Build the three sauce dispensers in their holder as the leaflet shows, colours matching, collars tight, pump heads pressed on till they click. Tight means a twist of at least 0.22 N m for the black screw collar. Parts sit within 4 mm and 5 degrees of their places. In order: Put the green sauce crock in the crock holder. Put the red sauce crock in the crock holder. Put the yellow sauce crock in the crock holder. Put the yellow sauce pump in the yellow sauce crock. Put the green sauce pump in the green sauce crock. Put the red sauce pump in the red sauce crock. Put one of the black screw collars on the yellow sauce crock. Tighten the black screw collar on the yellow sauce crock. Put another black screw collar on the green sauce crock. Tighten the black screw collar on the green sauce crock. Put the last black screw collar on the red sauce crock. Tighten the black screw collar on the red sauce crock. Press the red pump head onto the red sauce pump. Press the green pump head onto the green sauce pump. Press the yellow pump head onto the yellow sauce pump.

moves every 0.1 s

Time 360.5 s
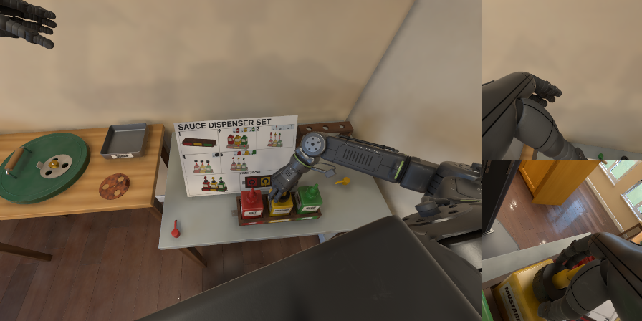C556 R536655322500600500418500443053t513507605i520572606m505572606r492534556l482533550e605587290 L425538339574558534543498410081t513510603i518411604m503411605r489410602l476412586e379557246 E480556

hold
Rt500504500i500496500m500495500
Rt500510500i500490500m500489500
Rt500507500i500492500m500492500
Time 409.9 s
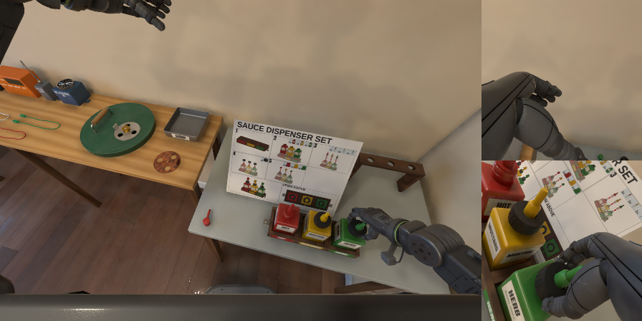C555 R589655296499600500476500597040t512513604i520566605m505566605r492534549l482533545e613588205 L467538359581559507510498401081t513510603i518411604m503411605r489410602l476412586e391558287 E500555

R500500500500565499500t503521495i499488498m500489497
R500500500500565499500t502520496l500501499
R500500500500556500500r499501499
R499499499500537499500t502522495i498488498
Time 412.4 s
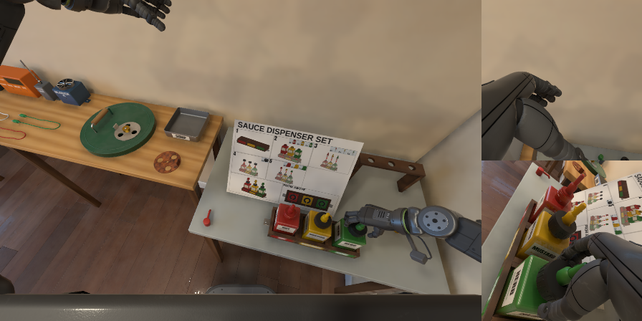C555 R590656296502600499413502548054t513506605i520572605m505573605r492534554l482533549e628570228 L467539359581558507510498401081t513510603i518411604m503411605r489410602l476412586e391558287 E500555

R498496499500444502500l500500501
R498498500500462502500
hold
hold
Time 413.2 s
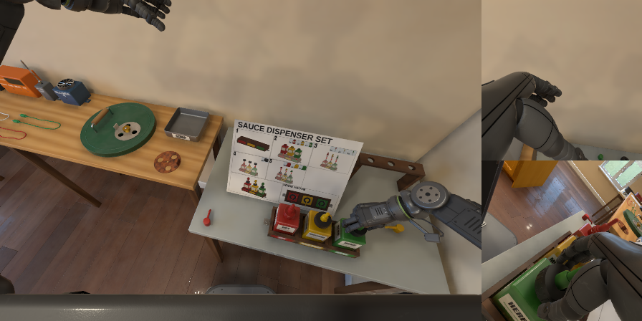C555 R589655296500600500400500499054t513506605i520572605m505573605r492534556l482533550e625579234 L467539359581558507510498401081t513510603i518411604m503411605r489410602l476412586e391558287 E500555

Rt500504500i500496500m500496500
R500499499500501500500t500510500i500490500m500490500
Rt500504500i500498500m500498500
R500499499500505500500t500515498i499493499m500493498r500500498l500500498
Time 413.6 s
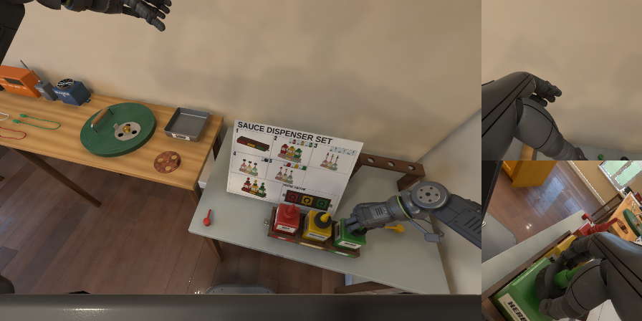C555 R589655296500600500400500500044t513511605i520567606m505567606r492534556l482533550e625579234 L467539359581558507510498401081t513510603i518411604m503411605r489410602l476412586e391558287 E500555

R500499499500521500500t502525494i499489498m500489496
R500500498500541500500t503532491i498484497m500484495r500500497l501500498
R500500498500555499500m500485496l501500498
R501500498500560499500t503531490i498481496m500482495r500500498
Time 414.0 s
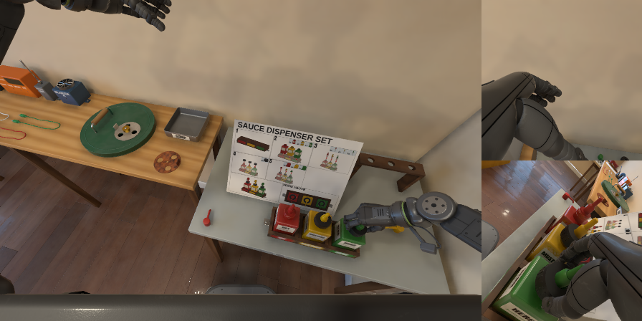C555 R589655296501600499407501536040t512514604i520567605m505567605r492534553l483533548e627572230 L467539359581558507510498401081t513510603i518411604m503411605r489410602l476412586e391558287 E500555

R499499498501555500500r500500498l500500498e508466496
R497499498501548501500t503530491m500483496r500500498l500500498e496502473
R497499499502544502500t503527492i498483497m499484496r500500498
R500499499501548501500t504526493i498485498m499485497r500500498l500500498
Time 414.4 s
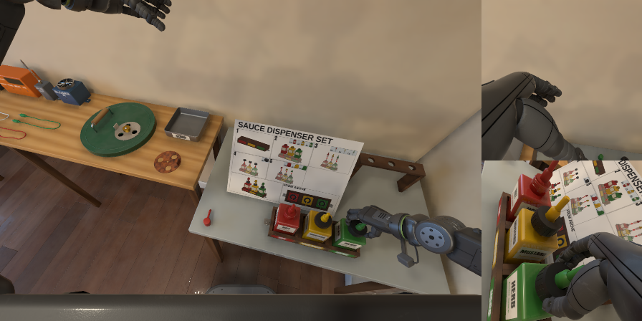C555 R589655296500600499442501582040t511513604i520566605m505566605r492534551l482533546e627569221 L467539359581558507510498401081t513510603i518411604m503411605r489410602l476412586e391558286 E500555

R501499499501556499500t506524494i498487498m500487497r500500498
R500499499501562499500t505522495i499488498m500489497r500501498l500501498
R500500499501565498500t504521496i499488498m500489498
R500500500500565499500t502520496
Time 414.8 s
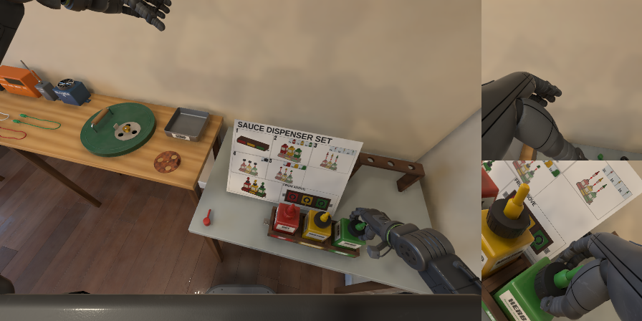C555 R589655297499600500504500600040t513513604i521566605m505566605r492534548l482534544e602599201 L467539359581558507510498401081t513510603i518411604m503411605r489410602l476412586e391558287 E500555

R500500500500563499500r500501499l500501499
R499500499500546500500i498489498m500490498
R499499499500527500500t502523495i498488498m500489497
Rt502524494i498487498m500488497r499501499
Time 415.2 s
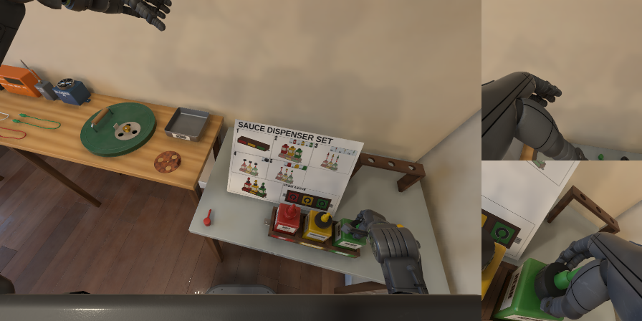C555 R590655296500600500557500582041t513513604i520566605m505566605r492535547l482535543e576615201 L467539359581558507510498401081t513510603i518411604m503411605r489410602l476412586e392558287 E500555

Rt503525494
hold
hold
Rt501514498i499492499m500493499
R500499499500499500500t500501500i500499500m500499500
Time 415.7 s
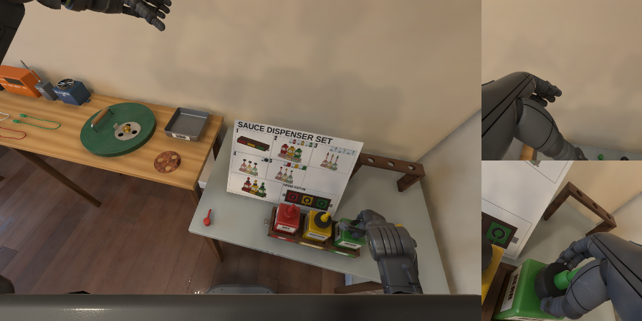C555 R589655297500600500560500580041t513513604i520566605m505566605r491536547l482535543e574616202 L467539359581558507510498401081t513510603i518411604m503411605r489410602l476412586e392558287 E500555

R500499498500498500500t500499500i500501500m500501500
R500500498500493500500t500499500i500502500m500502500
R500500499500477500500t500498500i500502500m500502500
R500500499500459500500t500497500i500502500m500502500
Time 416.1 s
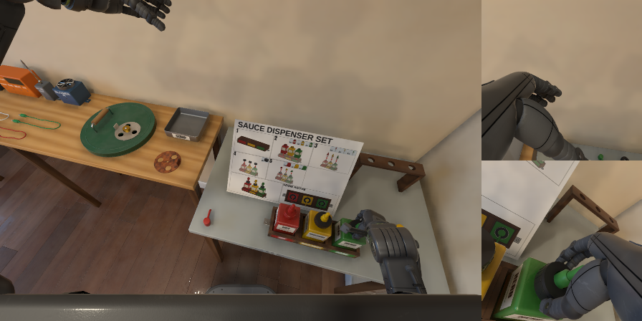C555 R589655297500600500552500585046t513511605i520569605m505569606r491536547l482535543e578614201 L467539359581558507510498401081t513510603i518411604m503411605r489410602l476412586e392558287 E500555

R501500499500445500500t500494500i500505500m500505500r500500501l500500501
R501499498500439500500t500496500r500498505l501498505
R501499498500437501500i500502500m500502500r500499504l500499504
R500499499500438501500l500499502
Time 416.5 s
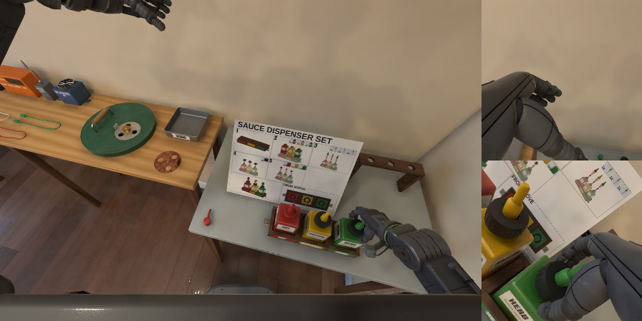C555 R589655297501600500488500599055t513506605i520574605m505573606r491534551l482533546e607594203 L467539359581558507510498401081t513510603i518411604m503411605r489410602l476412586e391558287 E500555

R500499499500442502500r501498503l501499502e578403576
R501499500499446501500r501498503l501499502e550428572
R503499501499448500500e523465553
R502498501500445500500t500501500l500500502
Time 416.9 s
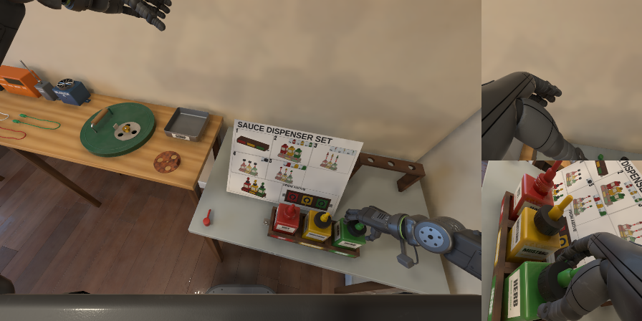C555 R589656296501600499431502572054t513506605i520573605m505573606r492533554l482532548e627569224 L467539359581558507510498401081t513510603i518411604m503411605r489410602l476412586e391558287 E500555

R500497500501440501500r500501501
R498497499501437503500
R498497499500447502500
R498497500500466502500r499501501
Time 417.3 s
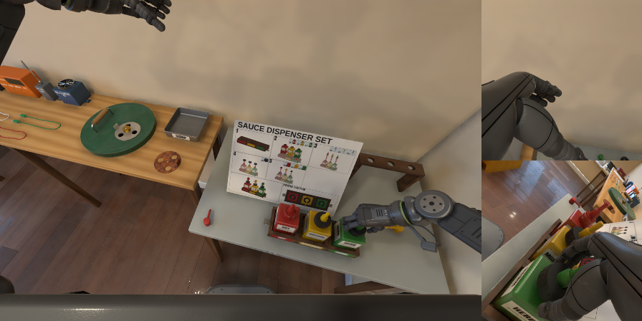C555 R589656296501600500401500513053t513507605i520573605m505573606r492533555l482532550e625578232 L467539359581558507510498401081t513510603i518411604m503411605r489410602l476412586e391558287 E500555

R499498500
hold
hold
hold
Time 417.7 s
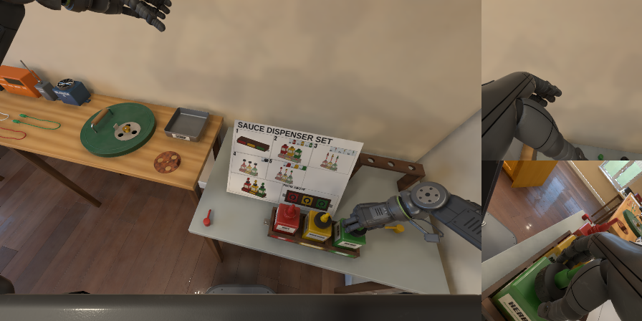C555 R589655296500600500400500499053t513507605i520573605m505573606r491534555l482533550e625580234 L467539359581558507510498401081t513510603i518411604m503411605r489410602l476412586e391558287 E500555

hold
hold
Rt500505500i500495500m500494500
R500500499500501500500t500510500i500489500m500489500
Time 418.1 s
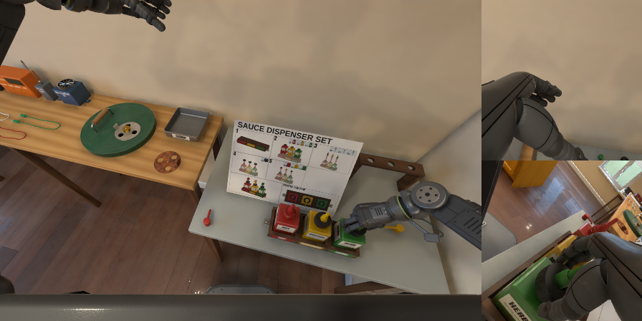C555 R589655296500600500400500499052t513507605i520572605m505572606r491534555l482533550e625580234 L467539359581558507510498401081t513510603i518411604m503411605r489410602l476412586e391558287 E500555

Rt500508500i499497500m500496499
R500499498500505499500t501518497i499493499m500492498r500500498l500501498
R500500498500521499500t502529493i498488498m500487496l501500498
R500500499500541500500t503531491i499485497m500485495r500500498l501500498
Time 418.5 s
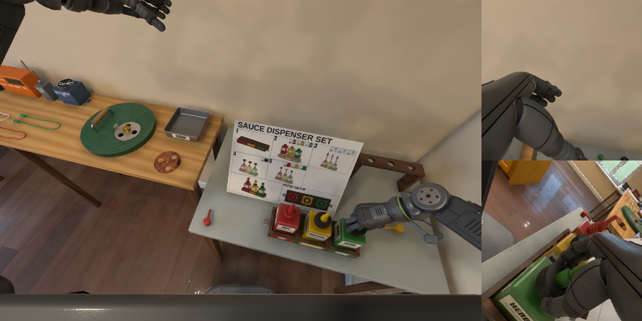C555 R589655296500600500400500506041t513514604i520567605m505568605r491534554l482533548e625579233 L467539359581558507510498401081t513510603i518411604m503411605r489410602l476412586e391558287 E500555

R500500499500555500500t503532490i499482497m500481495r500500498l501500498
R501500499500561499500r500500498
R499500498500557500500r500500498l500500498e507472488
R497499499501551502500t502529491i497484497m499482495r500500498l500500498e493508466
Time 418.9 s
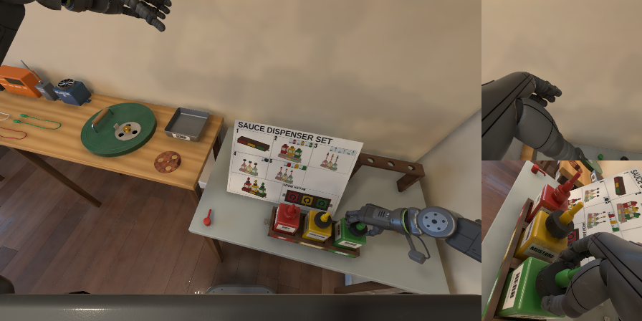C555 R590656297502600499425502566040t513515605i521566605m506568605r492534552l482533546e629567228 L467539359581558507510498401081t513510603i518411604m503411605r489410602l476412586e392558287 E500555

R497499499502548502500t502526493i498486498m499485497r500500498
R500499499502553500500t503524494i498488498m500487497r500500498l500501498
R502500498501559499500t503521495i499490498r500501498
R501499499501563499500t503519496m500488497r500501498
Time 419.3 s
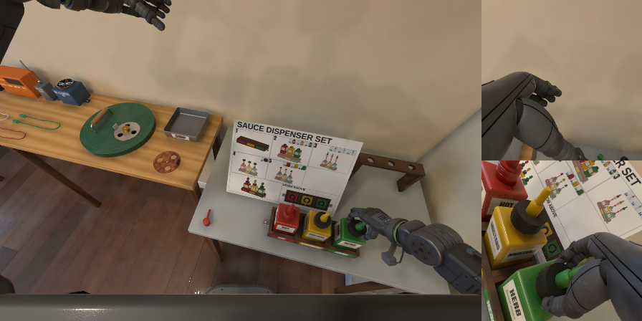C555 R589655296499600500473500596040t512514605i520566605m505567605r492534549l482534544e614587206 L467538359581559507510498401081t513510603i518411604m503411605r489410602l476412586e391558287 E500555

R500500499500565499500i499490498l500501499
R500500500500565499500t502520495m499487497r500501498
R500500500500559499500t502522495i498489499
R499500499500540499500t502524494i498488498m500486496
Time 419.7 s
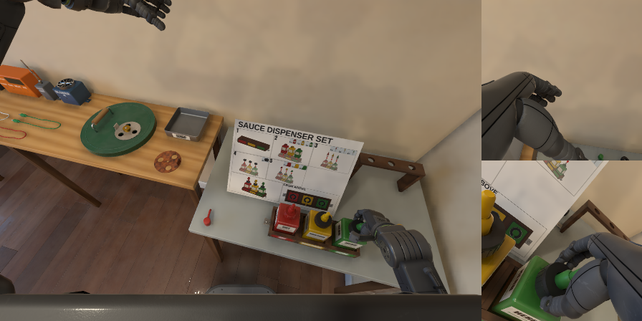C555 R590655297500600500544500590040t514514604i520566605m505567605r492535547l482535543e582612200 L467539359581558507510498401081t513510603i518411604m503411605r489410602l476412586e392558287 E500555

R499500499500521499500t502527493i498486498m500485496r500501499
hold
hold
R501499498
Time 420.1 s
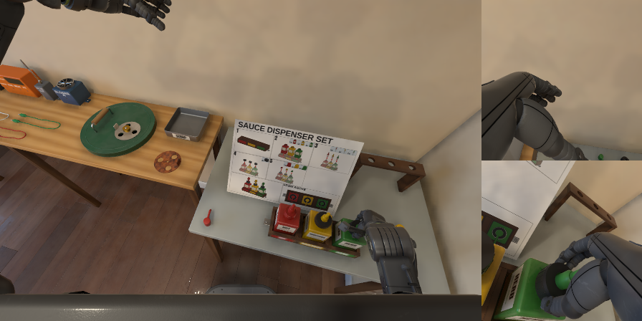C555 R589655296500600500559500581040t513514604i520566605m505567605r492536547l482535543e573616201 L467539359581558507510498401081t513510603i518411604m503411605r489410602l476412586e392558287 E500555

Rt502526493i498487497
Rt502518497i499491499m500490498
Rt501505500i500497500m500497500
R501500499500499500500t500499500i500501500m500501500
R501500499500498500500t500499500i500501500m500501500
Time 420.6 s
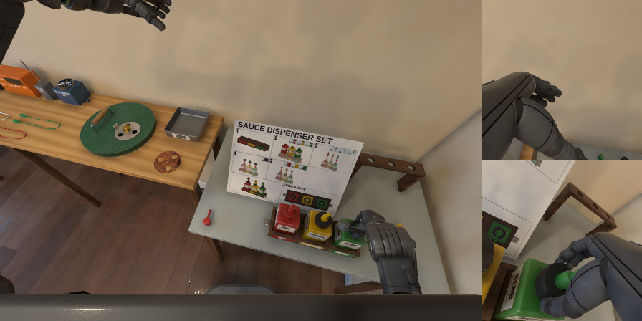C555 R589655296501600500559500581042t513512605i521566605m505568606r492536547l482535543e573616201 L467539359581558507510498401081t513510603i518411604m503411605r489410602l476412586e392558287 E500555

R501500499500492500500t500499500i500502500m500502500
R501500499500475500500t500498500i500502500m500502500
R501500498500457500500t500493500i499506500m500506500r500500501l500500501
R501499498500444501500t500495500m500505500r500499503
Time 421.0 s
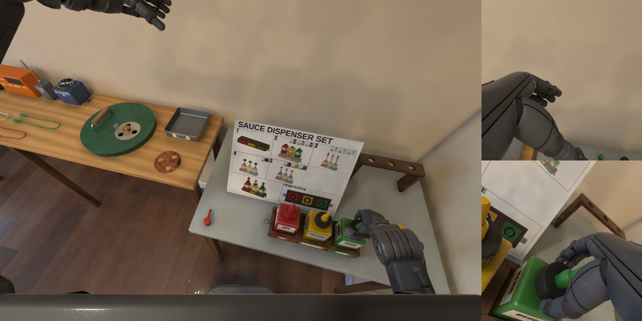C555 R590655297501600500539500592048t513509605i521570605m505571606r492536547l482535543e584611199 L467539359581558507510498401081t513510603i518411604m503411605r489410602l476412586e392558287 E500555

R501499498500439501500i499502500m500502500r500498506l500498504
R500499499500438501500m500499500r500499504l500499503
R499499499500438501500l501498503
R499499500500441502500r500500502l501499502e576405579
